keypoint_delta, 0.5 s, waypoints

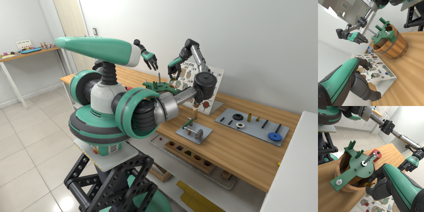R 60 429 1035, 0 100 0, -94 0 34, 4, tips 15 33 124, 16 60 125, 6 45 63, -10 42 56, -22 42 51. L -84 446 1299, 37 93 -3, -51 22 83, 76, tips 16 -1 124, 24 -93 126, 6 -92 125, -10 -40 66, -21 -39 60. Base. Camera 669, -5 52 86, 100 9 0

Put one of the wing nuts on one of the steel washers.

R330465553496501507502500492t501513496i502489496m500500500r500499500l501499501 L500500500502498496498500504t500500500m500500500r500500500l500500500 B500500500
